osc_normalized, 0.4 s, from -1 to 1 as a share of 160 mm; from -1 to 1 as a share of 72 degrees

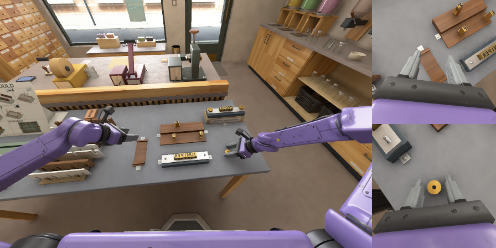R 455 -228 861, 24 54 -81, 91 -41 0, 46. L 472 252 996, 53 -37 -77, -57 -82 0, 56. Base. Camera 129 -1 1458, 66 -1 -75, -1 -100 0

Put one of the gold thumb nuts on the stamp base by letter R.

[0.000, 0.000, 0.000, 0.000, 0.000, 0.000, 0.87, 0.000, 0.000, 0.000, 0.000, 0.000, 0.000, -0.20, 0.000, 0.000, 0.000]
